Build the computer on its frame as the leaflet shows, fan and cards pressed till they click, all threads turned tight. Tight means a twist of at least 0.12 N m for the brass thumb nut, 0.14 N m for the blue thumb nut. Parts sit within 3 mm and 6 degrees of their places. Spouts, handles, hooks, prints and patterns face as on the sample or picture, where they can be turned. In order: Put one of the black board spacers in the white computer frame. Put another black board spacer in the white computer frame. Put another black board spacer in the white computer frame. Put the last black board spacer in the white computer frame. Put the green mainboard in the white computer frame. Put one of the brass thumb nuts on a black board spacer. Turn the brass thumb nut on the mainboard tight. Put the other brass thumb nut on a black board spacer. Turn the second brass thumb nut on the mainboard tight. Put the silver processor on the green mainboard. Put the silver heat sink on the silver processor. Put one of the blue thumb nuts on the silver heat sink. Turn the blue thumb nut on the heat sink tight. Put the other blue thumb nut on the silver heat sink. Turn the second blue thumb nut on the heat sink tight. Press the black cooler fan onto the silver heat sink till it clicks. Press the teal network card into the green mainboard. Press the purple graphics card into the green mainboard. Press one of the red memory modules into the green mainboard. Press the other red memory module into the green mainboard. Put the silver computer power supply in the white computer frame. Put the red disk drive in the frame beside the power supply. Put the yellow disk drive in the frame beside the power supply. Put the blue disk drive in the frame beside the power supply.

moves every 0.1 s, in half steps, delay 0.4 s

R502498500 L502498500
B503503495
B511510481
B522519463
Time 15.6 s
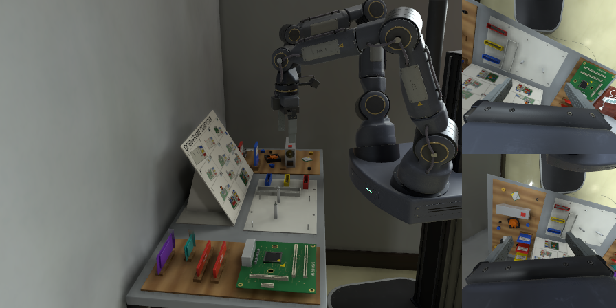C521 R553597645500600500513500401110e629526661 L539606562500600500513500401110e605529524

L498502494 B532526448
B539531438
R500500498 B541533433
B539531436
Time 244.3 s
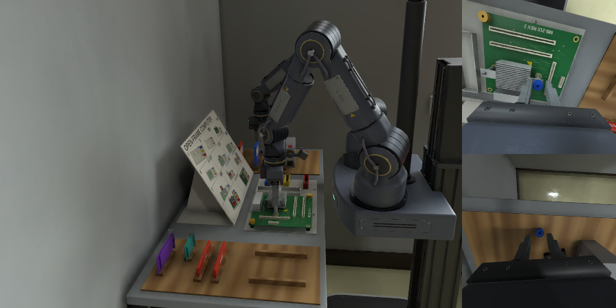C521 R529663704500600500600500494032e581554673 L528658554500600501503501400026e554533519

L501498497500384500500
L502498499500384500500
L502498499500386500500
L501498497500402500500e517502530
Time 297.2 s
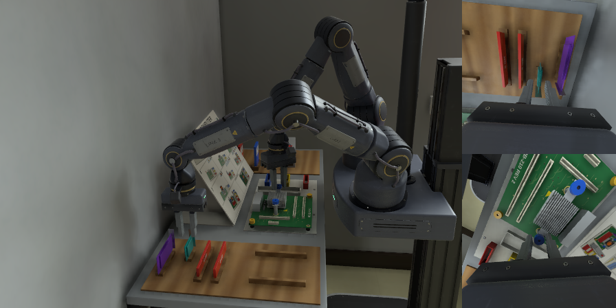C521 R534658581500600500415500447026e579535587 L464654504500600500402500519024e533562484

R503498501500390500500
R503498501500392500500
R503500501500392500500
R501500502500392500500
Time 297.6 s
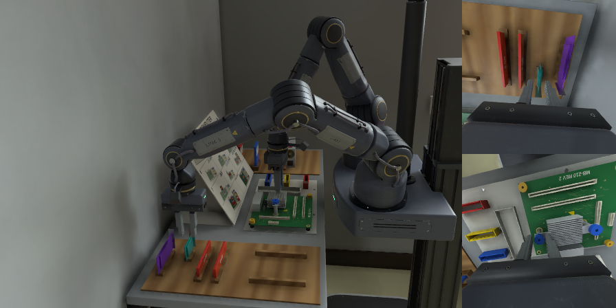C521 R534658582501600500481500402026e575534596 L464654504500600501402500519024e533562484

R501498502500390500500
R503498501500392500500
R503498501500388500500
R503500501500390500500
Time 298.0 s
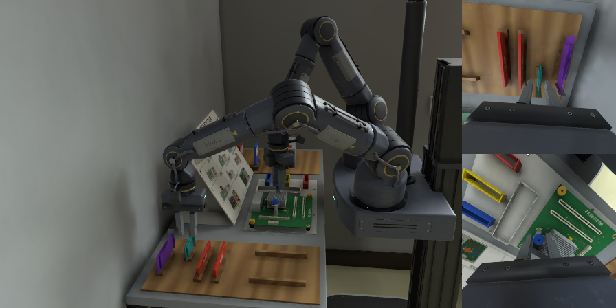C521 R534658582500600501557500418026e571534605 L464654504500600501402500519024e533562484

R501498502500388500500
R503498501500388500500
R503498501500390500500e486514532
R503500501500392500500
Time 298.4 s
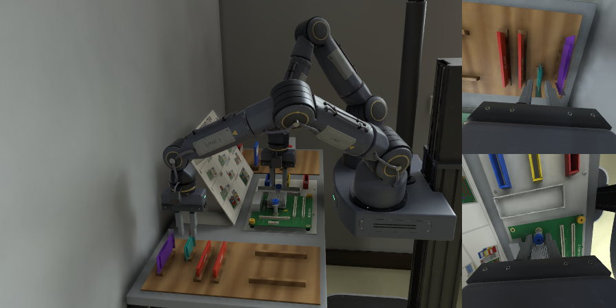C521 R534658582500600501598500482026e568536614 L464654504500600501402500519024e533562484

R503500501500392500500
R501500502500414500500
R503500501500442500494
R502498499500470500500
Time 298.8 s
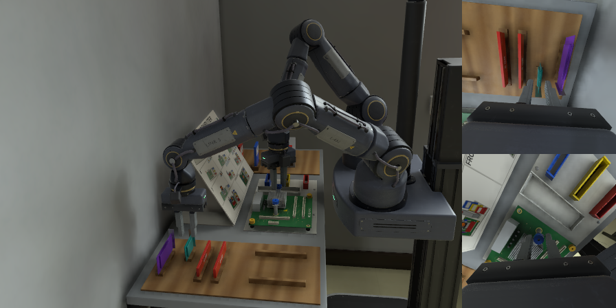C521 R534658582500600501582500558026e564539622 L464654504500600501402500519024e533562484

hold
hold
R503500501500506500500
R503500501500520500494
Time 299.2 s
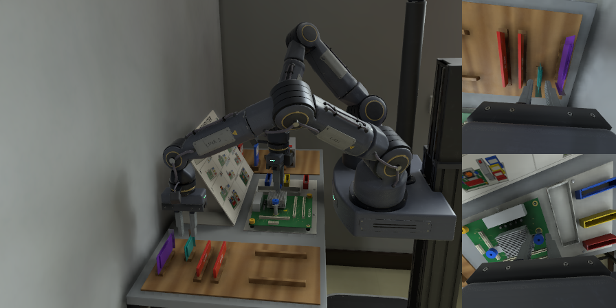C521 R534658582499600500540500592026e562542627 L464654504500600500402500519024e533562484

R503500501500540500500
R503500501500572500494
R503500501500598500500
R503500501500612500500
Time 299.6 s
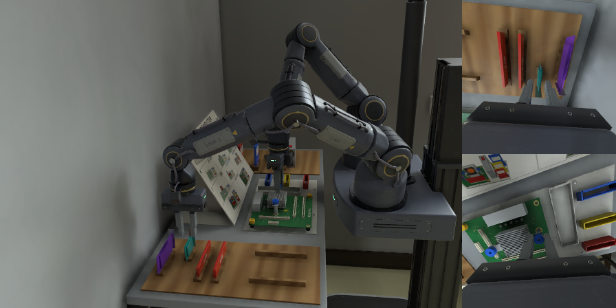C521 R534658582500600501541500591020e562542627 L464654504500600500402500519024e533562484

R503500501500614500500
R503500501500614500500
R503500501500614500500
R503500501500614500500e518488454
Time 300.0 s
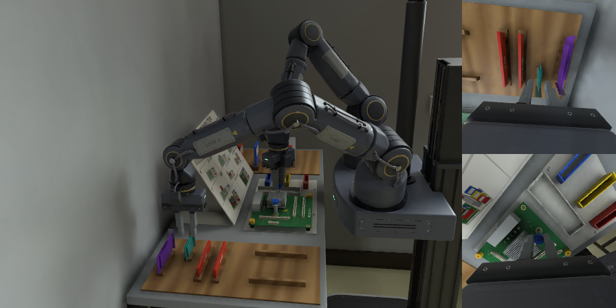C521 R534658582500600501583500556019e563540623 L464654504500600500402500519024e533562484

R503500501500614500500
R503500501500614500500
R503500501502614499500
R503500501502614499500
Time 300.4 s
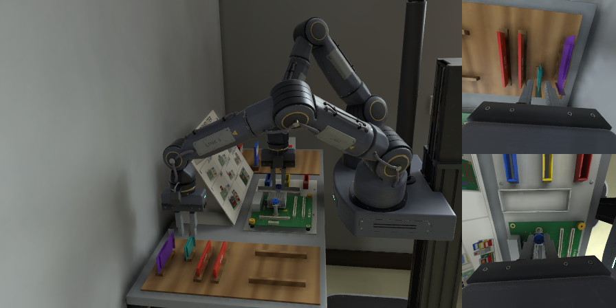C521 R534658582500600500597500477019e567537616 L464654504500600500402500519024e533562484

R503500501500614500500
R503500501501614502500
R503500501501616502500
R503500501500612500500
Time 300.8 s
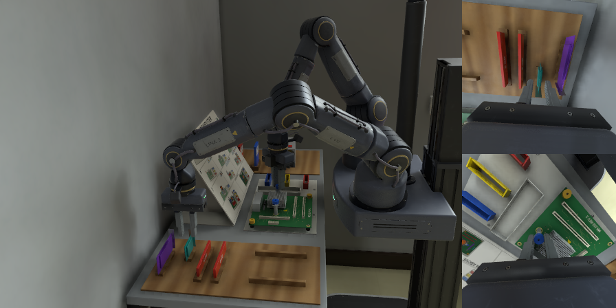C521 R534658582501600500549500413019e571535607 L464654504500600500402500519024e533562484

R503500501500610500500
R503500501500586500500
R503500501500558500500
R503500501500530500500
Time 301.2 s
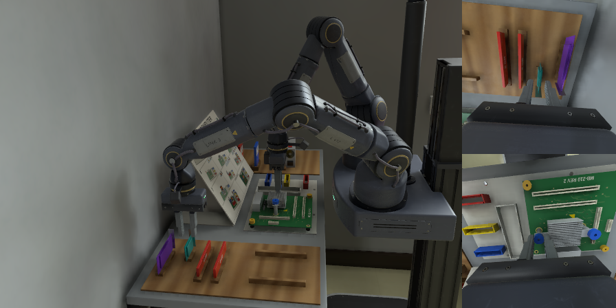C521 R534658582501600500470500405019e574534598 L464654504500600500402500519024e533562484

hold
R503500501500502500500
hold
R503500501500508500500
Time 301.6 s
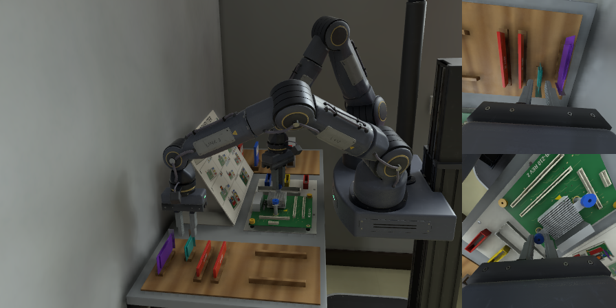C521 R534658582500600500424500434019e577534591 L464654504500600500402500519024e533562484

R503500501500544500500
R503500501500578500500
R503500501500564500500
hold
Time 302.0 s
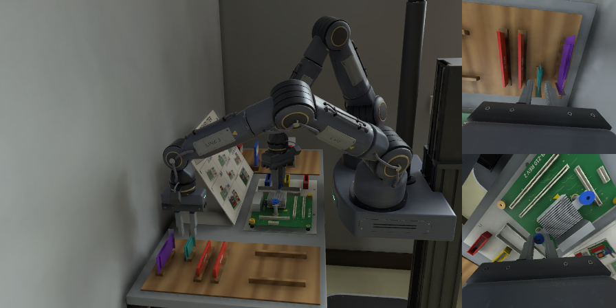C521 R534658582500600500423500436019e577535590 L464654504500600500402500519024e533562484

hold
R503500501500502500500
R503500501500510500500
R503500501500546500500
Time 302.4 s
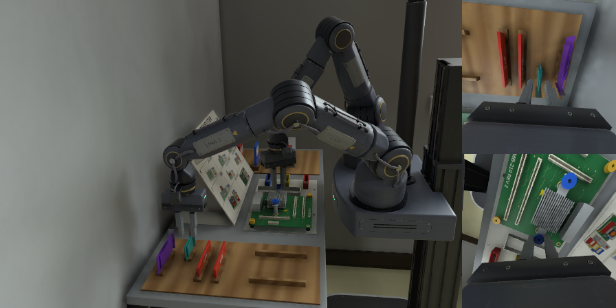C521 R534658582500600499405500470020e579535586 L464654504500600501402500519024e533562484

R503500501500580500500
R503500501500564500500
R503500501500528500504
hold
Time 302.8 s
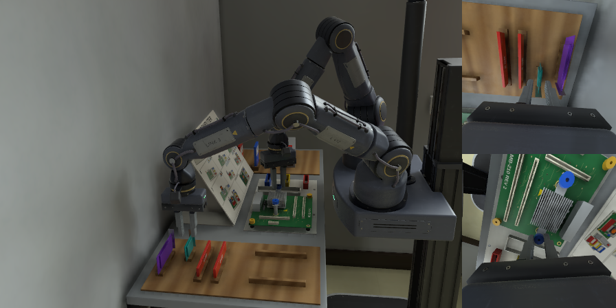C521 R534658582500600499403500475020e579535585 L464654504500600500402500519024e533562484

hold
hold
hold
R503500501500500500510
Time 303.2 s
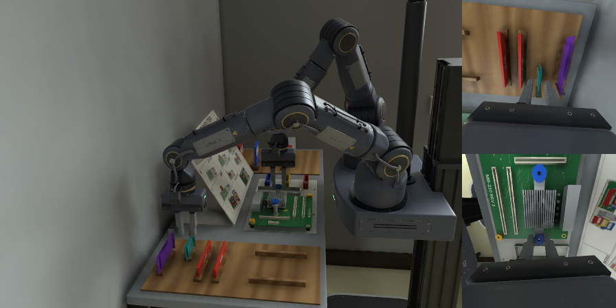C521 R534658581500600499401500511021e581537581 L464654504500600501402500519024e533562484

R503500501500500500509
hold
hold
hold
hold
